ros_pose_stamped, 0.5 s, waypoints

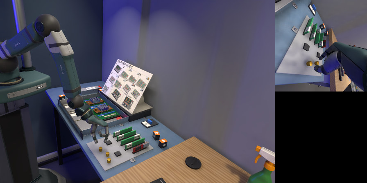R 576 138 920, 30 -27 -92, 74 67 4, 15, tips 15 26 124, 15 68 125, 7 43 75. Base. Camera 1090 -450 1548, -45 80 -40, 85 52 9
pose: {position: {x: 0.5760, y: 0.1381, z: 0.9203}, orientation: {x: 0.400, y: 0.893, z: -0.062, w: 0.194}}
gripper: {position: 0.0149}
thumb: {thumb_x: 0.0151, thumb_y: 0.0257, thumb_z: 0.1243}
index: {index_x: 0.0151, index_y: 0.0681, index_z: 0.1254}
middle: {middle_x: 0.0065, middle_y: 0.0432, middle_z: 0.0746}
base: {forward: 0.0000, left: 0.0000, turn_left: 0.000}

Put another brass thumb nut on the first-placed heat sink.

pose: {position: {x: 0.5819, y: 0.1289, z: 0.8945}, orientation: {x: 0.401, y: 0.892, z: -0.067, w: 0.197}}
thumb: {thumb_x: 0.0153, thumb_y: 0.0255, thumb_z: 0.1243}
index: {index_x: 0.0156, index_y: 0.0680, index_z: 0.1249}
middle: {middle_x: 0.0065, middle_y: 0.0432, middle_z: 0.0747}
